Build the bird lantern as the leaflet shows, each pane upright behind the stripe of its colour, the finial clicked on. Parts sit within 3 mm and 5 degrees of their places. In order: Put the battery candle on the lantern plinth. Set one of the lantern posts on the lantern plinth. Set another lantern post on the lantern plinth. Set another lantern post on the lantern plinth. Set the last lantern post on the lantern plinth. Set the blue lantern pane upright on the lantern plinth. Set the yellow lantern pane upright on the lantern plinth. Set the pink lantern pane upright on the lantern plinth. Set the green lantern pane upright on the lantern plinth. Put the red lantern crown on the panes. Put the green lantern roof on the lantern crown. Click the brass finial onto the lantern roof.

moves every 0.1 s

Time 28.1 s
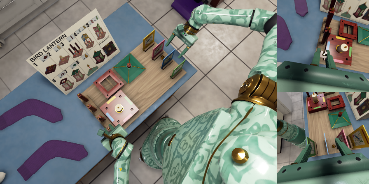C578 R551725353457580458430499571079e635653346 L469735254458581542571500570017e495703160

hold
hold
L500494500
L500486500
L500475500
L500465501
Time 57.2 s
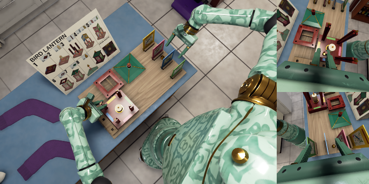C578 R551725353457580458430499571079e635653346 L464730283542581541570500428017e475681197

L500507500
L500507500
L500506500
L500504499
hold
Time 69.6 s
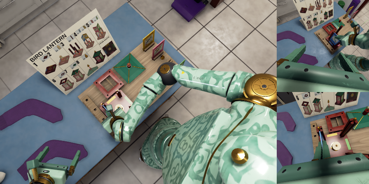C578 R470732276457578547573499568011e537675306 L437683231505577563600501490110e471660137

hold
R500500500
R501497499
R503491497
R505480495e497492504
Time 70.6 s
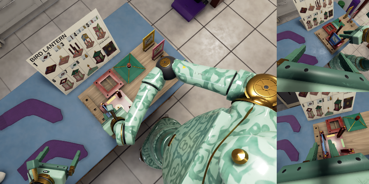C578 R474713274458579545572499570034e535667310 L437683231505577563600501490110e471660137

R514493527495490490500
R516499532495488488500
R517503533495487487500
R517505532494487487500
R518506532494487488500
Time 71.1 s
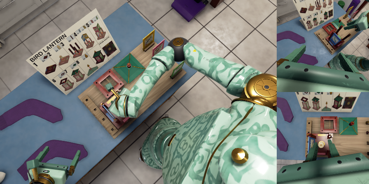C578 R482713290468590529553492584034e547665328 L437683231505577563600501490110e472660137

R518506533494487488500
R518506533495487487500
R518505533495487487500
R519505534495486488500
R520506536494485489500
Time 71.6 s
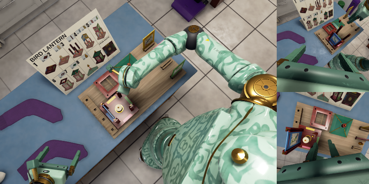C578 R491716308485598513529492595034e560664340 L437683231505577563600501490110e471660137

R520506539494485491500
R521506542495484493500
R521505543495483496500
R521506544495482499500
R520506545495482502500
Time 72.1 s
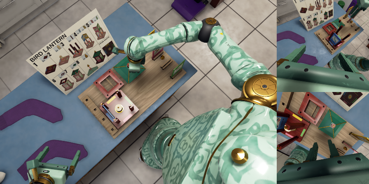C578 R502720331494600499497501600034e576664348 L437683231505577563600501490110e471660137

R519506544495483505500
R518505541496484508500
R517504539496485510500
R515504537496485512500
R515504536496486513500
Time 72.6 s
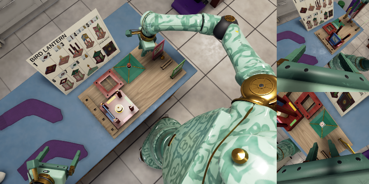C578 R512723353482597487467507594034e593666351 L437683231505577563600501490110e471660137

R514503535496487512500
R514503535495487512500
R514504534495486513500
R515504534496486513500
R514505533496487512500
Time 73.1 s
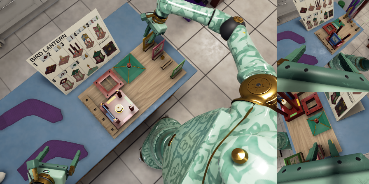C578 R520725372466589471443505582034e599667350 L437683231505577563600501490110e471660137

R513507531496488511500
R510509524498491509500
R506510514499494506500
R503508507500497503500
hold
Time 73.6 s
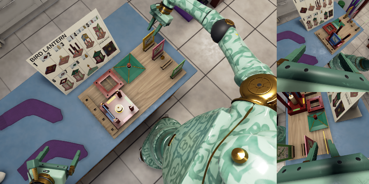C578 R524729383459582460431501573034e591669349 L437683231505577563600501490110e471660137

hold
R501500500500500500500
hold
hold
R498503499
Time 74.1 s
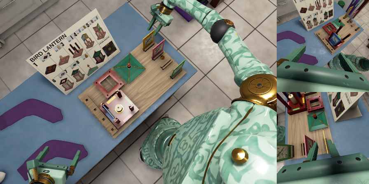C578 R524730383459582460431501573034e591669349 L437683231505577563600501490110e471660137

R497507497
R496513496
R495517495
R495517495
R496515496
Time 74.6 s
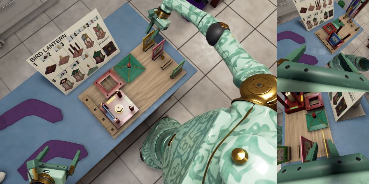C578 R522736381459582460431501572034e586672347 L437683231505577563600501490110e471660137

R497512497501499500500
R498509497
hold
hold
hold
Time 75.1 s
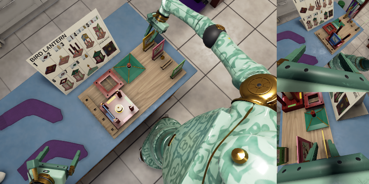C578 R521741380459582460430500572034e584674346 L437683231505577563600501490110e471660137

hold
R500500500500500500466
hold
hold
hold
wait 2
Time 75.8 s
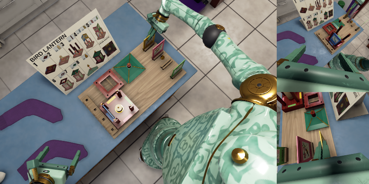C578 R521741380459582460430500572002e584674346 L437683231505577563600501490110e471660137

R500493500
R500486500
R499476498
R497469494
R491467482
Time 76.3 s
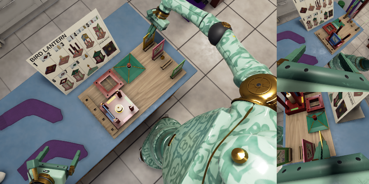C578 R520732379459582461431500572002e590671348 L437683231505577563600501490110e471660137

R484470469
R479474462
R477477459
R477479458
R477481458
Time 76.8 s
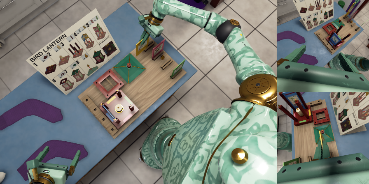C578 R509718359459583461431500572002e597670349 L437683231505577563600501490110e471660137

R476481458
R476481457
R476480457
R476480458
R476481458
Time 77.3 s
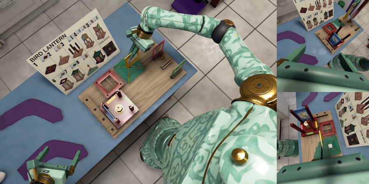C578 R496708337459582461431500572002e590670349 L437683231505577563600501490110e471660137

R477481458
R477481458
R477481458
R477481458
R477481458
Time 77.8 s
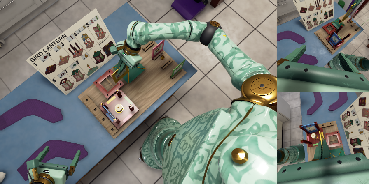C578 R483698314458582461431499572002e576668346 L437683231505577563600501490110e471660137

R478482459
R479484461
R480488464
R482493468
R488499477
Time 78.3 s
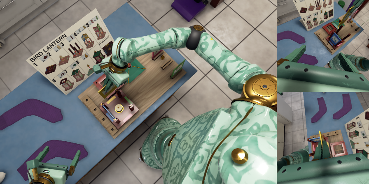C578 R472691294458582461431499572002e560666339 L437683231505577563600501490110e471660137

R494504487
R498504494
hold
hold
hold
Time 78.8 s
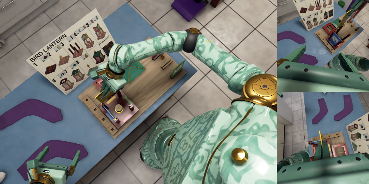C578 R470693290458582461431499572002e558667337 L437683231505577563600501490110e471660137

R500504501
R500508501500501500500
R501510501
R501510501
hold
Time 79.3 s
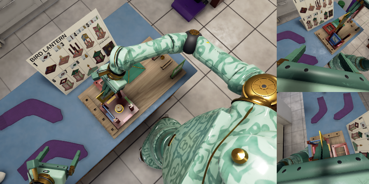C578 R470697290458582461431499573002e559669337 L437683231505577563600501490110e471660137

R500502500
R500500500
hold
hold
R501501500
R501504499
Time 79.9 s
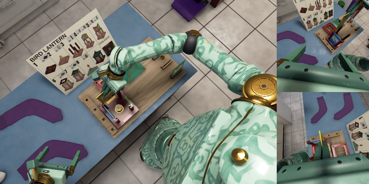C578 R470698290458582461432499573002e559669337 L437683231505577563600501490110e471660137

R501506499
R500507500
R500511500
R501516500
R501523500
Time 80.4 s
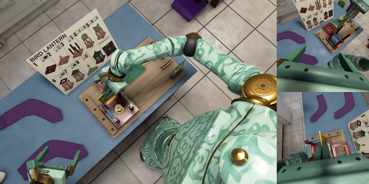C578 R470703290458582461431499573002e560672336 L437683231505577563600501490110e471660137

R501528500
R501532499
R501533499
R501532500
R501530500500501500500
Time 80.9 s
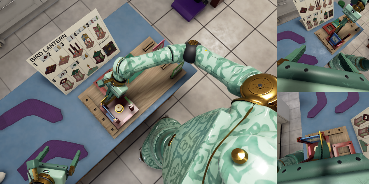C578 R470722290458582461431499573002e563681332 L437683231505577563600501490110e471660137

R501524500
R501515500
R500507500
hold
hold
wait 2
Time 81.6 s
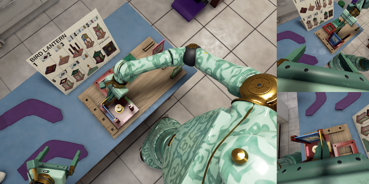C578 R471728290458582461432499573002e564684330 L437683231505577563600501490110e471660137

R501503500
R500507500
R500509500
R500509500
R501508500
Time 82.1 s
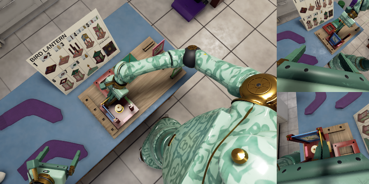C578 R470732290458582461432500573002e564685329 L437683231505577563600501490110e471660137

R501506500
R501503500
hold
hold
R500500500500500500532
hold
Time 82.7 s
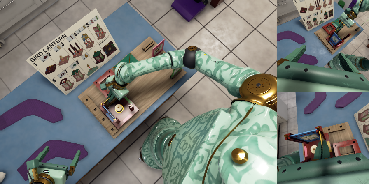C578 R471734290458582461432499573008e564686328 L437683231505577563600501490110e471660137

hold
hold
R501496501
R503490502
R506479504
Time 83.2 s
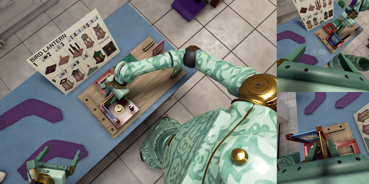C578 R471733290458582461432499573034e564685329 L437683231505577563600501490110e471660137

R508468507
R507458508
R506453506
R508458512
R513470526499499500500
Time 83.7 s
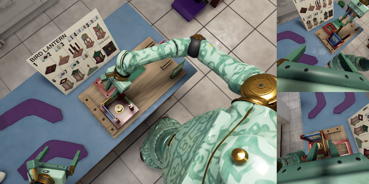C578 R475711295457582462432499573034e566676337 L437683231505577563600501490110e471660137

R518484538
R523497545499500501500
R525506547499500501500
R526510546
R527511545499500501500
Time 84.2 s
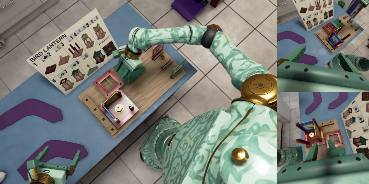C578 R486710318457581460432500573034e582673346 L437683231505577563600501490110e472660137

R529512544
R532512542
R534512541499500500500
R536511540499499501500
R537511538
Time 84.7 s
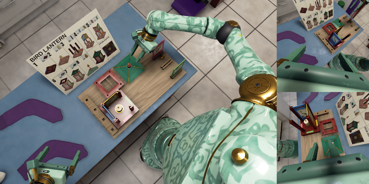C578 R504716342456579458431500573034e599671349 L437683231505577563600501490110e471660137

R538512536500500501500
R540512534
R541511532499500500500
R541511529499500500500
R538512527499500501500
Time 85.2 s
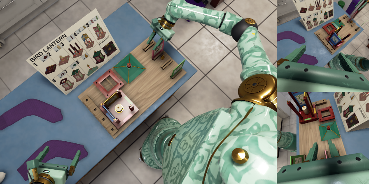C578 R525722360455578457431500572034e613667349 L437683231505577563600501490110e471660137

R535514524
R528514519
R517513511
R508509505
hold
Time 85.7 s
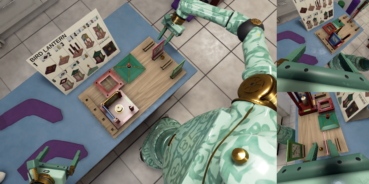C578 R538729368454578457431500572034e617667348 L437683231505577563600501490110e471660137

hold
R500500500
hold
hold
R499503499
R498508497
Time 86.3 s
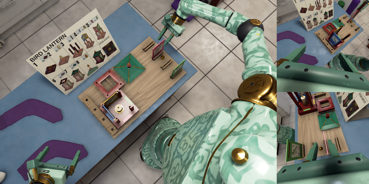C578 R538730368455578457431500572034e617668348 L437683231505577563600501490110e471660137

R496513495
R495517495
R495517495
R495515495
R496512496
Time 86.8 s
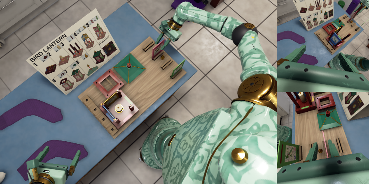C578 R535738366455578457431500572034e614673347 L437683231505577563600501490110e471660137

R498509497
R499505499
hold
hold
R501499499500500500466
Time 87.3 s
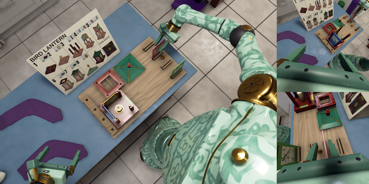C578 R534741365455578457431500572034e612674346 L437683231505577563600501490110e471660137

hold
R500500500
hold
hold
hold
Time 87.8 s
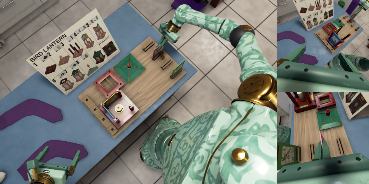C578 R534741365455578457431500572002e612674346 L437683231505577563600501490110e471660137

R500494500
R500486500
R500472498
R498461495
R493457486
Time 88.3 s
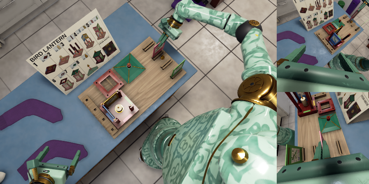C578 R533727364455578457431500573002e616669348 L437683231505577563600501490110e471660137

R488459475
R483466466
R480473460
R478478456
R478481455
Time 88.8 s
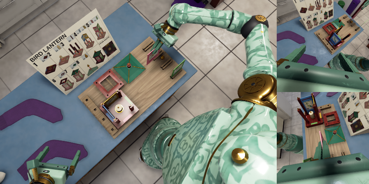C578 R523712344454578457431499573002e619663350 L437683231505577563600501490110e471660137

R478483455
R477483454
R477484455
R477484455
R478484455
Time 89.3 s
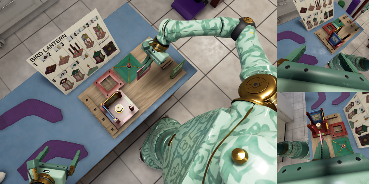C578 R512704322454578457431499573002e609667350 L437683231505577563600501490110e471660137

R478483454
R478483454
R477484455
R477484455
R478484455
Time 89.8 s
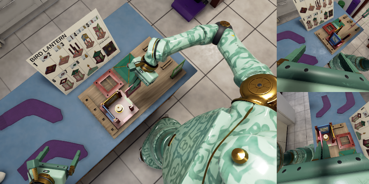C578 R498695295454578457431499573002e589671348 L437683231505577563600501490110e471660137

R479485457
R480487458
R482491461
R484495465
R488501475
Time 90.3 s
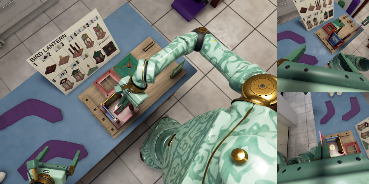C578 R488690274454578457431499573002e568671341 L437683231505577563600501490110e471660137

R494505486
R499504495
hold
hold
R500500500
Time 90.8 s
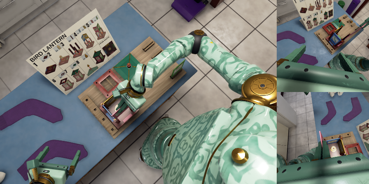C578 R487692271454577457431499573002e565673339 L437683231505577563600501490110e471660137

R500501500
R500504500
R500508501
R500511500500501501500
R501511500
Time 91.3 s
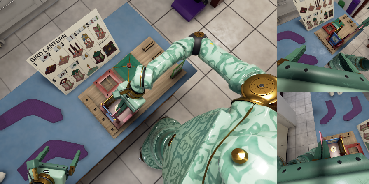C578 R487696271453577457432499573002e566675338 L437683231505577563600501490110e471660137

R501506500
hold
hold
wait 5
R500501499501500499500
R501503499
